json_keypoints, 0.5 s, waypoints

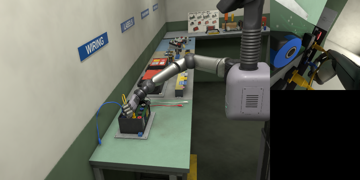R 615 -17 962, 87 24 -44, -26 97 1, 1, tips 15 28 90, 15 46 92, 5 38 52, -9 37 47. Base. Camera 236 927 1523, 27 -87 -40, -96 -24 -12
{"arm": {"points": [511.5, -45.3, 1014.7, 618.2, -27.2, 961.8, 612.6, -6.5, 961.9], "thumb": [15.1, 28.4, 90.4], "index": [15.5, 46.3, 92.1], "middle": [5.2, 38.4, 52.3], "ring": [-8.7, 36.8, 46.6]}, "base": [0.0, 0.0, 0.000]}

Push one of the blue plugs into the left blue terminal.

{"arm": {"points": [529.8, -43.2, 1035.8, 617.7, -26.1, 955.3, 612.4, -6.8, 956.1], "thumb": [19.0, 54.0, 72.9], "index": [21.5, 22.5, 71.2], "middle": [5.2, 38.4, 52.4], "ring": [-8.7, 36.8, 46.7]}}
